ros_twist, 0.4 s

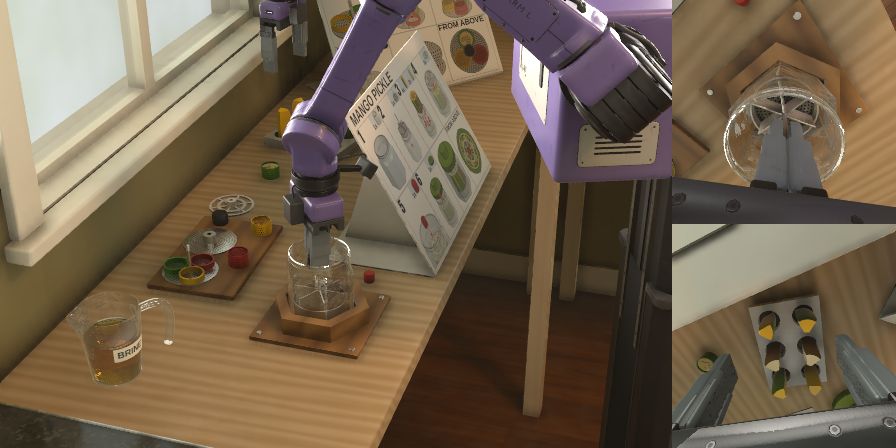R 501 -576 175, 0 0 -100, -56 -83 0, 94. L 457 102 103, 1 -1 -100, -34 94 -1, 5. Base. Camera 466 1516 944, -2 -88 -48, -100 4 -3

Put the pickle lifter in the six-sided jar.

right_twist: {linear: {x: 0.000, y: 0.000, z: 0.000}, angular: {x: 0.00, y: 0.00, z: 0.00}}
right_gripper: {position: 0.094}
left_twist: {linear: {x: -0.002, y: 0.001, z: -0.005}, angular: {x: 0.00, y: 0.00, z: 0.00}}
left_gripper: {position: 0.000}
cmd_vel: {linear: {x: 0.000, y: 0.000}, angular: {z: 0.000}}
